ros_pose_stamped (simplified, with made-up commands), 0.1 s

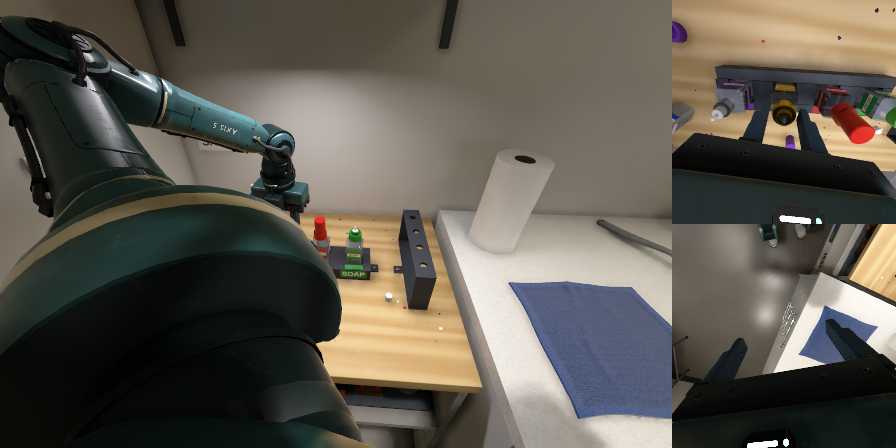R 401 -111 1240, 0 0 -100, 0 100 0, 110. L 235 588 993, 0 0 -100, 72 -69 0, 38. Base. Head 60 38. Camera 73 75 1417, 40 68 -61, 87 -50 0
right_pose: {position: {x: 0.4015, y: -0.1114, z: 1.2396}, orientation: {x: 0.001, y: 1.000, z: 0.001, w: 0.000}}
right_gripper: {position: 0.1100}
left_pose: {position: {x: 0.2352, y: 0.5880, z: 0.9928}, orientation: {x: -0.920, y: -0.391, z: -0.001, w: 0.002}}
left_gripper: {position: 0.0384}
base: {forward: 0.0000, left: 0.0000, turn_left: 0.000}
head: {pan: 1.046, tilt: 0.658}

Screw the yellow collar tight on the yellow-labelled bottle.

right_pose: {position: {x: 0.4016, y: -0.1112, z: 1.2393}, orientation: {x: 0.001, y: 1.000, z: 0.001, w: 0.000}}
left_pose: {position: {x: 0.2357, y: 0.5889, z: 0.9938}, orientation: {x: -0.793, y: -0.609, z: 0.000, w: 0.002}}
